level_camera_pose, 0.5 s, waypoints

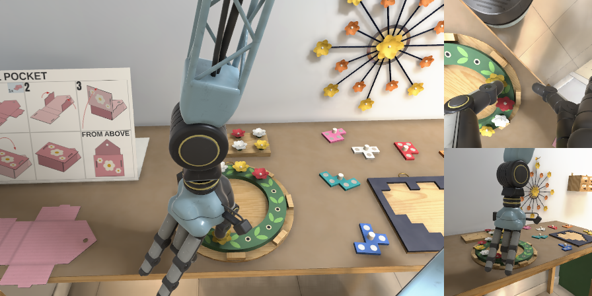R -38 530 337, -1 100 0, -72 0 -69, 53, tips 0 -39 175, 30 124 157, 0 37 178, -30 122 160. Camera 593, -1 64 77, 100 1 0
R490632334499600500428500431053t500500500i500500500m500500500r500500500

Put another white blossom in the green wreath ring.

R495627352497600498428497431054t500499501i500499500m500499500r500503497
